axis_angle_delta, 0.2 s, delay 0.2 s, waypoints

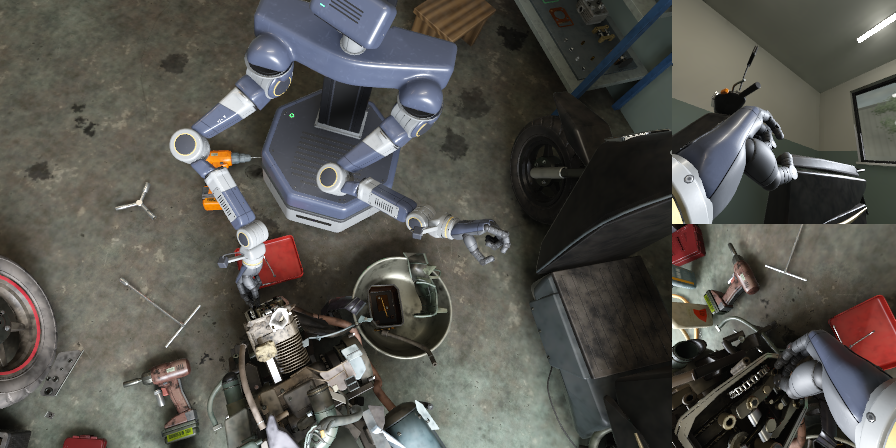R 642 -94 290, 69 58 -43, -3 -58 -82, 3, tips 15 36 124, 23 56 125, 6 51 123, -10 43 56, -22 42 51. L 453 484 677, 66 75 4, 41 -32 -86, 12, tips 18 -28 106, 17 -66 108, 6 -43 74, -10 -40 66, -22 -39 60. Base. Camera 881 62 1641, -38 1 -92, -24 97 11

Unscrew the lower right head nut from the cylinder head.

right position: 0.1 0.0 0.0; rotation: 0.70 -0.20 -0.68 0.5; gripper: 1.1; thumb: 0.0 -0.3 -0.1; index: 0.0 0.4 0.0; middle: 0.0 0.4 0.0; ring: 0.0 0.0 0.0; little: 0.0 0.0 0.0
left position: 0.0 0.0 0.0; rotation: 0.13 0.72 0.68 0.7; gripper: 1.3; thumb: 0.0 0.0 0.0; index: 0.0 0.0 0.0; middle: 0.0 -0.1 -0.1; ring: 0.0 0.0 0.0; little: 0.0 0.0 0.0
base: 0.0 0.0 0.0
